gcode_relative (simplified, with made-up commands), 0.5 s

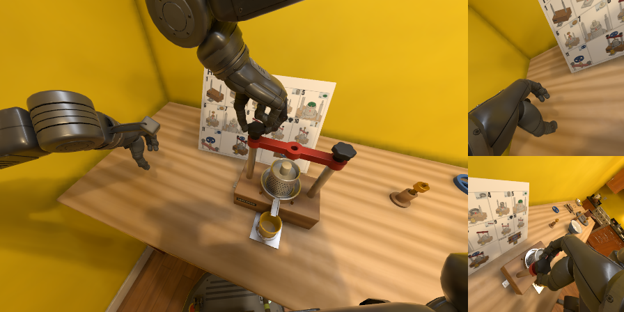R 376 -78 267, 0 0 -100, -2 -100 0, 29, tips 14 23 124, 23 66 125, 6 67 125, -10 43 55, -22 42 50. L 419 202 143, 0 0 -100, -100 0 0, 52, tips 15 -13 125, 24 -80 126, 7 -80 125, -10 -40 66, -22 -40 60. Base. Head -5 45. Camera 105 -4 488, 65 -6 -76, -8 -100 1

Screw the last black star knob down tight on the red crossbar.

T1 G91 G1 X1.5 Y1.4 Z-0.8 A0.0 B0.1 C22.1 S35.1
T1 M100 (thumb) -3.7 -28.5 7.2
T1 M100 (index) 1.1 13.0 2.7
T1 M100 (middle) -0.2 12.8 3.5
T2 G91 G1 X0.3 Y0.3 Z-0.2
